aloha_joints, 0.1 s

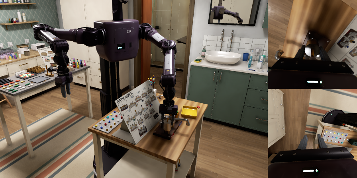R joints 78 125 -85 132 -81 2 58, 205 -470 310, 0 0 -100, -64 77 0, 36. L joints 76 0 -118 47 -60 8 -83, 551 37 98, 0 0 -100, -72 -69 0, 50. Torso joints 922. Base. Camera 1337 -781 814, -75 53 -40, 58 81 -1
[1.331, -0.008, -2.067, 0.817, -1.041, 0.141, -1.456, 0.45, 1.354, 2.183, -1.484, 2.312, -1.416, 0.027, 1.017, 0.32, 0.922, 0.000, 0.000, 0.000]

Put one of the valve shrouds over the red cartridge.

[1.330, -0.013, -2.068, 0.810, -1.044, 0.144, -1.458, 0.56, 1.354, 2.183, -1.484, 2.312, -1.416, 0.027, 1.017, 0.32, 0.922, 0.000, 0.000, 0.000]
